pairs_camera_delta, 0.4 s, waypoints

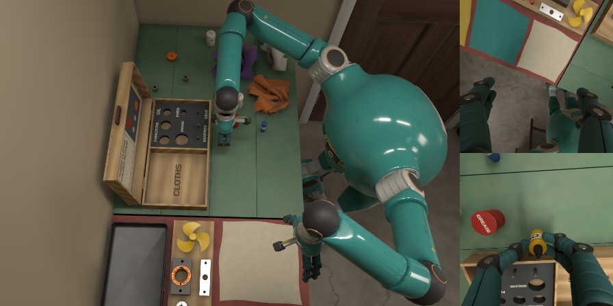R -20 -57 1474, -5 44 90, -2 90 -44, 18, tips 0 -18 145, 12 16 146, -12 18 147. L 167 230 1043, -4 44 90, -32 -86 40, 126, tips 0 75 145, 12 -74 147, -12 -74 147. Base. Camera 2126, 4 -44 -90

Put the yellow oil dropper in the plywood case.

R: position x=-30 y=-39 z=-34 rotation rx=+0.0 ry=+0.1 rz=+0.0 grip=-15 thumb thumb_x=+0 thumb_y=+12 thumb_z=-5 index index_x=+0 index_y=-10 index_z=-3 middle middle_x=+0 middle_y=-11 middle_z=-3
